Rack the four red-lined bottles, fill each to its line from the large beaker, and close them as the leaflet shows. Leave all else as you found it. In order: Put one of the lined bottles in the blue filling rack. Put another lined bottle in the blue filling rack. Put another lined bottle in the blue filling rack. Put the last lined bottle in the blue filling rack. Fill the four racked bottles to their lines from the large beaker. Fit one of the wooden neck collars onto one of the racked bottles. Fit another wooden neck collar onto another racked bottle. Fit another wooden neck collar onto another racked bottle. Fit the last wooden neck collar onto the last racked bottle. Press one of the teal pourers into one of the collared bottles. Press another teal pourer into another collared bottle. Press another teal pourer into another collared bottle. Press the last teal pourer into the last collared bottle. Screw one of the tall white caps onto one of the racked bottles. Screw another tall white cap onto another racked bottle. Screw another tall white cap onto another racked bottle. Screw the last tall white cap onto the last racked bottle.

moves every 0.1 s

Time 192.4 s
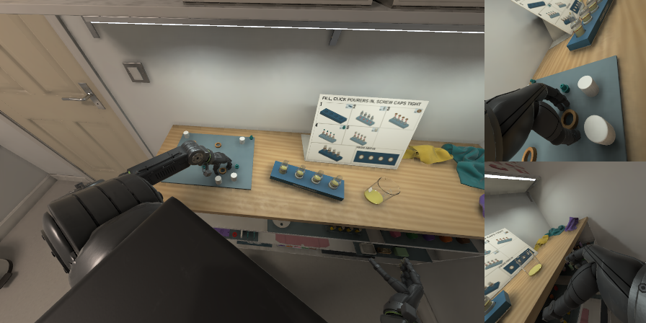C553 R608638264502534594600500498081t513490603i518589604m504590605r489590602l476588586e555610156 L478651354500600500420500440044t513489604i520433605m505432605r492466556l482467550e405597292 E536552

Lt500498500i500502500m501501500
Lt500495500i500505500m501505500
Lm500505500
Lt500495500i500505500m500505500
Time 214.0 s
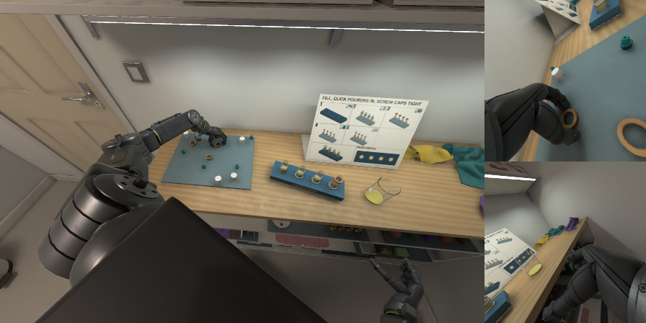C553 R608638263502534594600500498081t513490603i518589604m504590605r489590602l476588586e555610155 L469651395500600501407500463043t513489605i520433605m506433605r492467555l482467550e422585322 E536552

hold
Lm499499500
hold
hold
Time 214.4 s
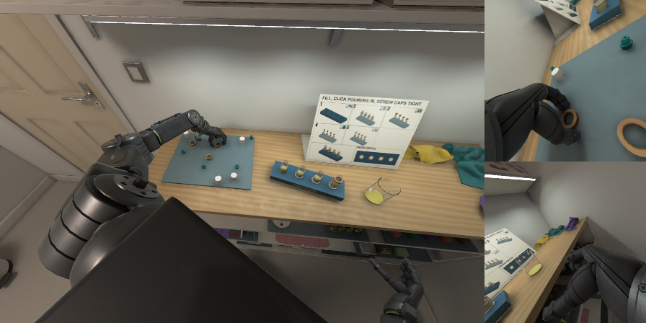C553 R608638263502534594600500498081t513490603i518589604m504590605r489590602l476588586e556610155 L469651395500600500407500463044t513489605i520433605m505432605r492467555l482467550e422585322 E536552

hold
hold
hold
hold
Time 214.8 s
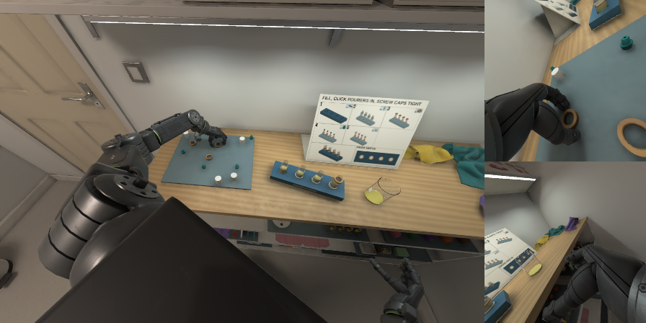C553 R608638263502534594600500498081t513490603i518589604m504590605r489590602l476588586e556610155 L469651395500600500407500463044t513489605i520433605m505432605r492467555l482467550e422585322 E536552

Lm501499500
Li499500500
hold
hold
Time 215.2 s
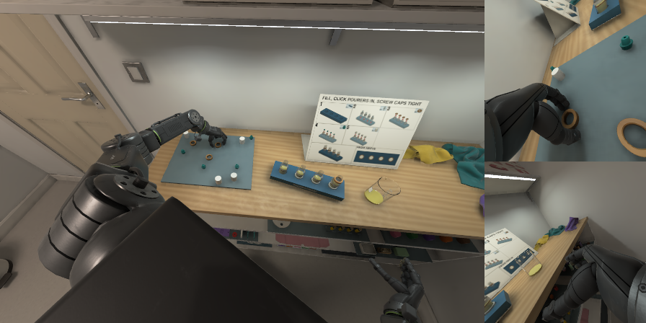C553 R608638263502534594600500498081t513490603i518589604m504590605r489590602l476588586e556610155 L469651395500600500407500463044t513489605i519433605m506432605r492467555l482467550e422585322 E536552

hold
Lt499498500i500501500m500501500
Lt499495500i500505500m500505500
hold
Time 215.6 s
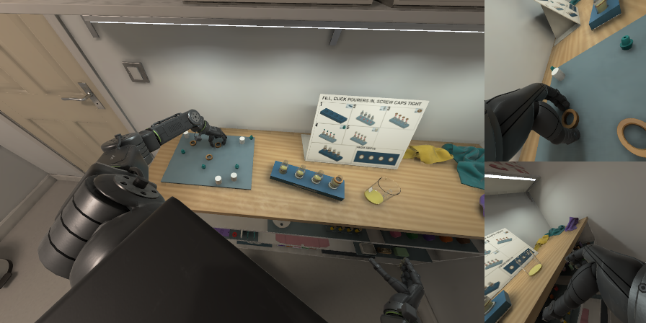C553 R608638263502534594600500498081t513490603i518589604m504590605r489590602l476588586e556610155 L469651395500600500407500463039t512487605i519435605m506435605r492467555l482467550e422585322 E536552

Lt500495500i501505500m500505500
Lt500496500i501505500m500505500
Lt500496500i500505500m500505500
Lt500495500i500506500m500505500
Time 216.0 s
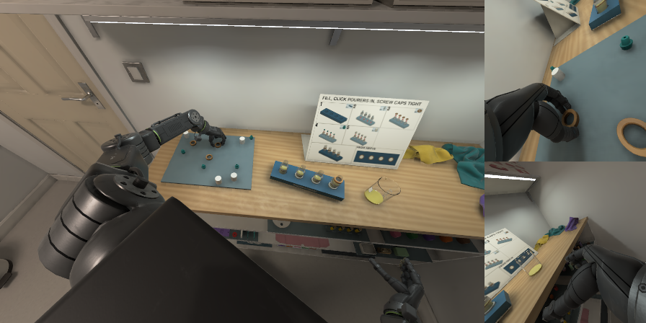C553 R608638263502534594600500498081t513490603i518589604m504590605r489590602l476588586e556610155 L469651395500600500407500463031t512484605i520441606m506441605r492467555l482467550e422585322 E536552

Lt500495500i500506500m500505500
Lt500499500i500506500m499500500
Lt500496499i500502499m500501499
Lt501491498i499503499m500503499r500500499l500500499
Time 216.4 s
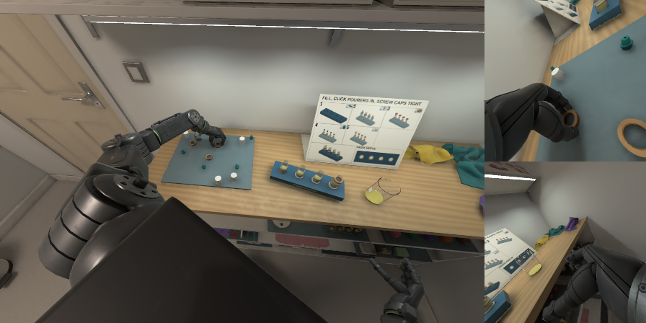C553 R608638263502534594600500498081t513490603i518589604m504590605r489590602l476588586e555610155 L469651395500600500407500463028t512484605i520444606m505442605r492467555l482467550e422585322 E536552

Lt501486497i499504498m500505498r500500497l500500498
Lt501489498i499504499m500504499l501500498
L503493498r500500497l501500498
L507484497500501500500l501500498
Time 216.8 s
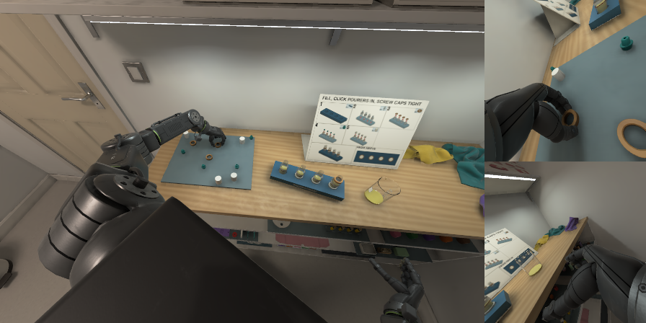C553 R608638263502534594600500498081t513490603i518589604m504590605r489590602l476588586e556610155 L470650394500600500407500463027t512482604i520443605m505442605r492467552l483467547e422584322 E536552

L519477493500502500500r500500498l500500498
L533474488500503500500
L547474484500504500500r500500498l500500498e503492506
L558475481500505499500e509495509
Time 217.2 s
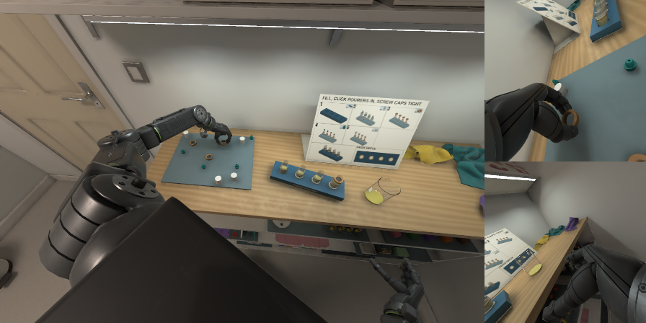C553 R608638263502534594600500498081t513490603i518589604m504590605r489590602l476588586e556610155 L480643391499600500406499466027t512482604i520443605m505442605r492467550l482467545e421582323 E536552

L564476479500506499500t501489498i499506499m500506499r500499498l500499498
L567478478500506499500t501487497m500506498
L567479477500506500500i499507498
L567479477500505500500r500499499l500499499
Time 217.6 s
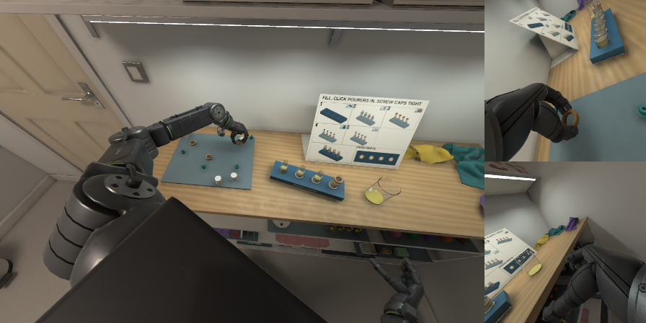C553 R608638263502534594600500498081t513490603i518589604m504590605r489590602l476588586e556610155 L500636385500600500404500472026t512482604i520444605m506442605r492466549l482466544e426582326 E536552

L567480475500505500500m499506498
L566480474500505499500
L566480471500506499500
L564480469500506499500r500499499l500499500
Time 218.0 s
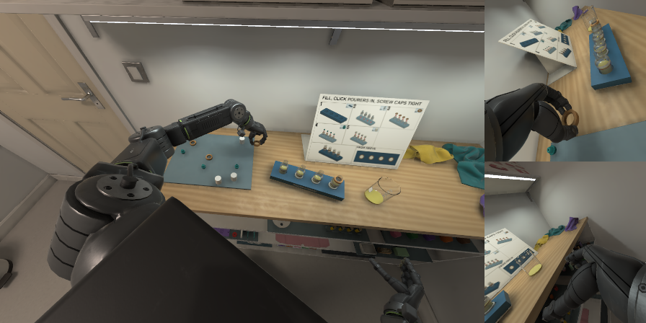C553 R608638263502534594600500498081t513490603i518589604m504590605r489590602l476588586e555610155 L520631377500600500403500477026t512482604i520444605m505442605r492465548l482466543e436585330 E536552

L563480467500506499500
L562480465500506499500
L561480463500506500500
L561480461500506500500
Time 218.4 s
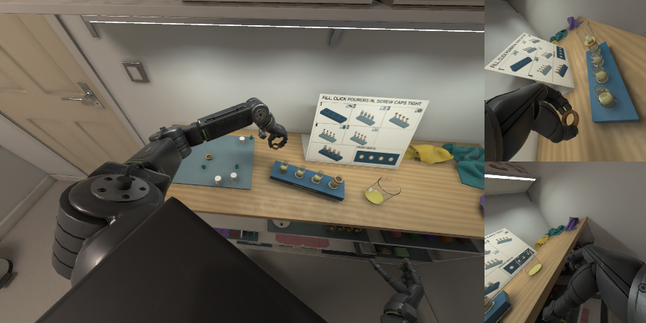C553 R608638263502534594600500498081t513490603i518589604m504590605r489590602l476588586e555610155 L537625368500600500402500482026t512482604i520444605m505442605r492464547l482465543e448586332 E536552

L559481459500505500500
L558481458500505499500e545499503
L557482456500505499500
L556484455500506499500
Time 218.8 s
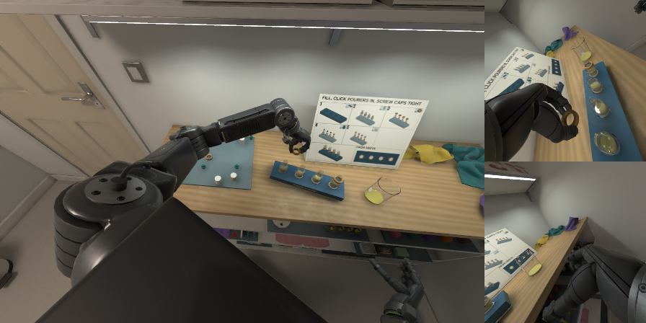C553 R608638263502534594600500498081t513490603i518589604m504590605r489590602l476588586e555610155 L557619354500600500401500489026t512482604i520444605m505442605r492464547l482465543e461587333 E536552

L556490455500506500500
L555495456500506500500
L548505462500505500500
L538515469500504499500
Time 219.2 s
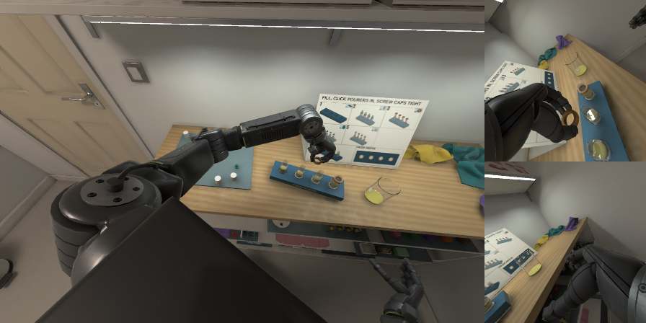C553 R608638263502534594600500498081t513490603i518589604m504590605r489590602l476588586e555610155 L573619342500600500400499495026t512482604i520444605m505442605r492464547l482465543e476587331 E536552

L524521479500503499500
L512522488
L504517494
hold
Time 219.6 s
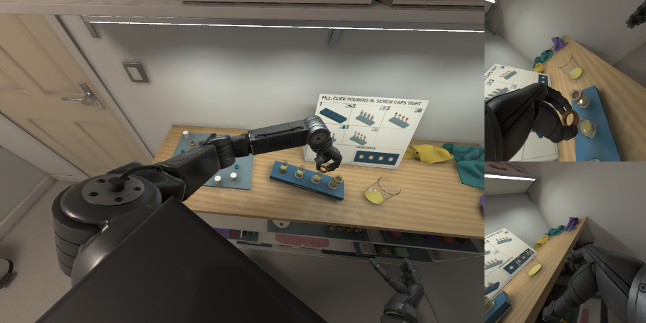C553 R608638263502534594600500498081t513490603i518589604m504590605r489590602l476588586e555610155 L578624338500600500400500497026t512482604i520444605m505442605r492464547l482465543e481590328 E536552

hold
L499501500
hold
hold
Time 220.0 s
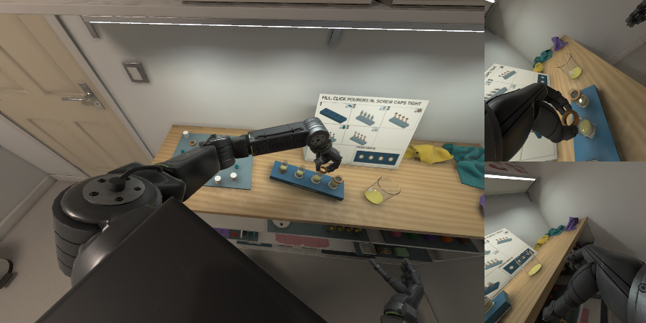C553 R608638263502534594600500498081t513490603i518589604m504590605r489590602l476588586e555610155 L578626338500600500400500497026t512482604i520444605m505442605r492464547l482465543e481590328 E536552

hold
hold
hold
L498499500
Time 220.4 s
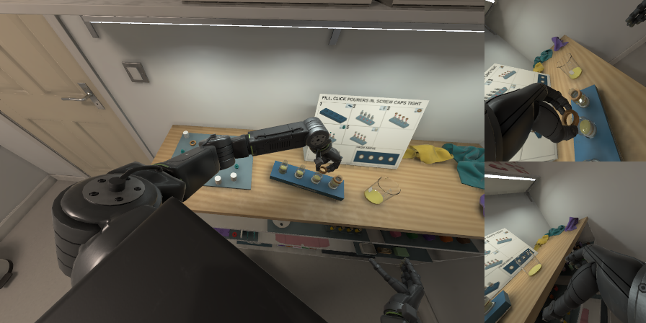C553 R608638263502534594600500498081t513490603i518589604m504590605r489590602l476588586e555610155 L578626338500600500400500497026t512482604i520444605m505442605r492464547l482465543e481590328 E536552

hold
hold
L498499500
hold
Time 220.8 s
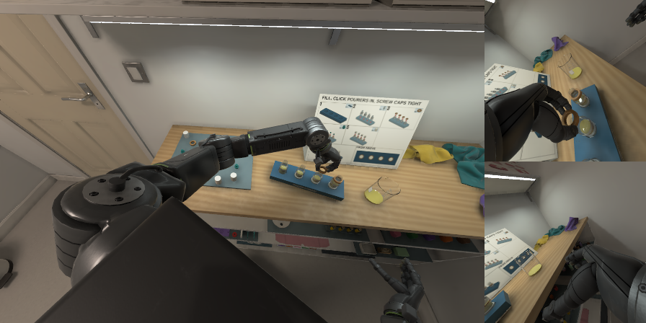C553 R608638263502534594600500498081t513490603i518589604m504590605r489590602l476588586e555610155 L578626338500600500400500497026t512482604i520444605m505442605r492464547l482465543e481590328 E536552

hold
hold
hold
hold
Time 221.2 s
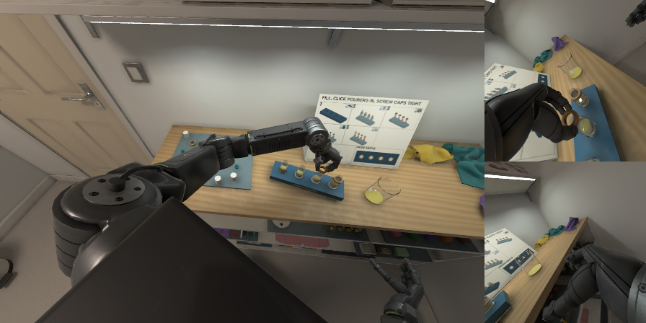C553 R608638263502534594600500498081t513490603i518589604m504590605r489590602l476588586e555610155 L578626338500600500400500497026t512482604i520444605m505442605r492464547l482465543e481590328 E536552

hold
hold
hold
Lt500488498m501507498
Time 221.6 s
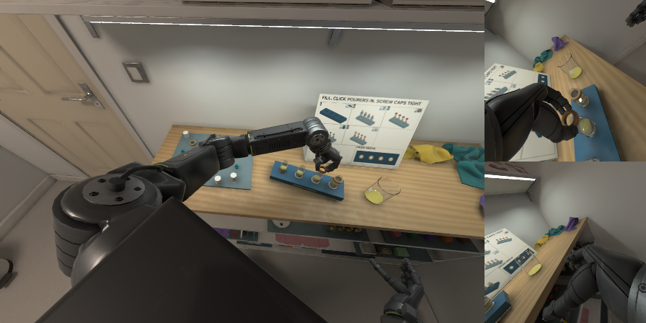C553 R608638263502534594600500498081t513490603i518589604m504590605r489590602l476588586e555610155 L578626338500600500400500497026t512482604i520444605m505442605r492464547l482465543e481590328 E536552

hold
hold
hold
hold
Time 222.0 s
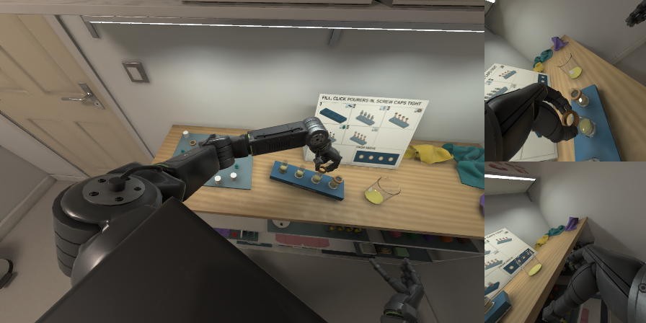C553 R608638263502534594600500498081t513490603i518589604m504590605r489590602l476588586e555610155 L578626338500600500400500497026t512482605i520444605m506443605r492464547l482465543e481590328 E536552

hold
L499500500
L499502500501500500500
L500505499
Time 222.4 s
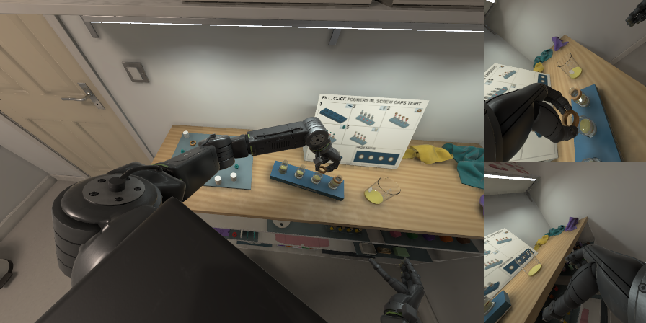C553 R608638263502534594600500498081t513490603i518589604m504590605r489590602l476588586e555610155 L578626338500600500400500497026t512482605i520444605m506443605r492464547l482465543e481590328 E536552

L500506499t502486497i499505499m499506497
L500507499501500500500
L499507499
L499508499
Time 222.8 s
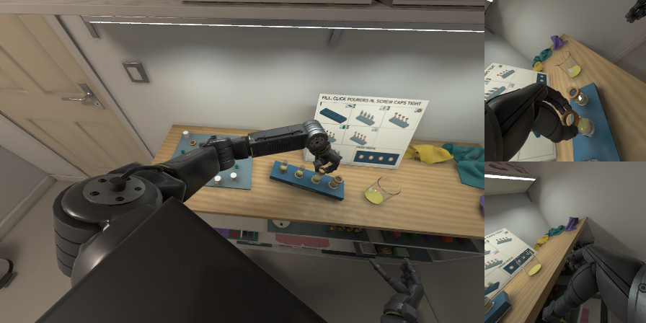C553 R608638263502534594600500498081t513490603i518589604m504590605r489590602l476588586e555610155 L578628338500600501400500497026t512482605i520444605m505443604r492464547l482465543e481591327 E536552

L499508499
L499508500
L499507500
L499507500
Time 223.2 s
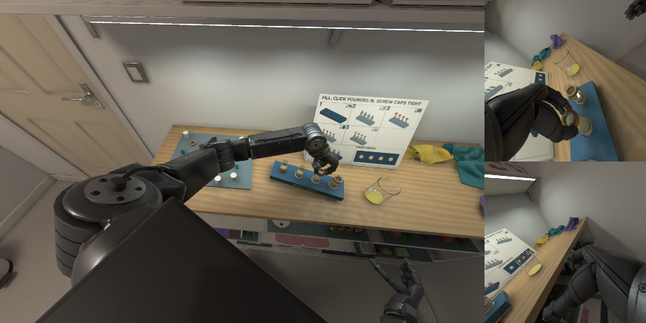C553 R608638263502534594600500498081t513490603i518589604m504590605r489590602l476588586e555610155 L578631338500600501400500497026t512482604i520444605m505443604r492464547l482465543e481592327 E536552

L498507499
L498507499
L499508499
L499506500
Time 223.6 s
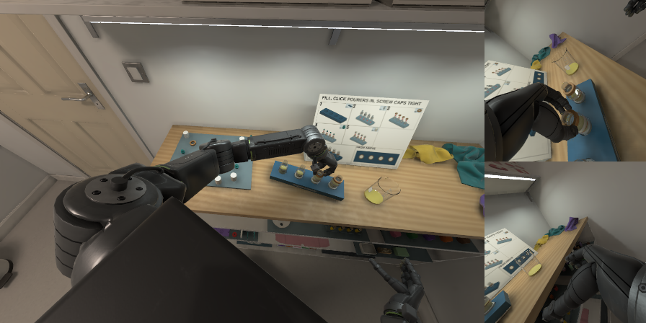C553 R608638263502534594600500498081t513490603i518589604m504590605r489590602l476588586e555610155 L578633338500600501400500497026t512482604i520444605m505443604r492464547l482465543e481593326 E536552

hold
hold
hold
hold
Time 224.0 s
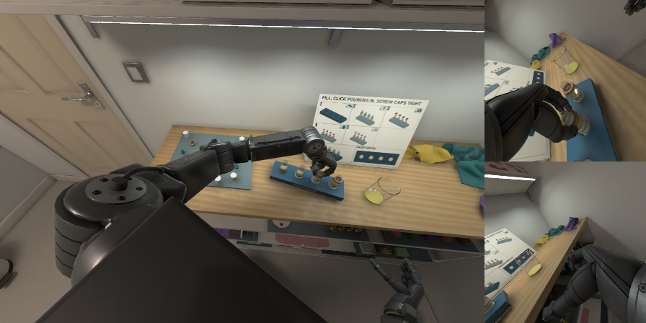C553 R608638263502534594600500498081t513490603i518589604m504590605r489590602l476588586e555610155 L578634338500600501400500497026t512482604i520444605m505443604r492464547l482465543e481593326 E536552

hold
hold
hold
hold
